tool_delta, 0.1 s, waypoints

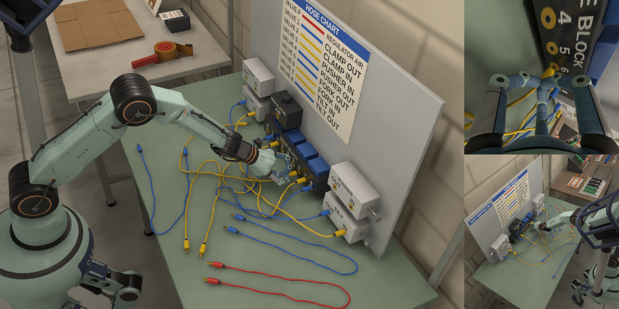R 178 1064 1001, 78 63 6, 58 -67 -47, 1, tips 0 -10 133, 5 3 130, -9 6 134. Base. Camera 1105, 0 70 72, 100 0 0

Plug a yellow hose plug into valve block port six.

R508504510500501501499t500510493i493496495m513492490 B500500500
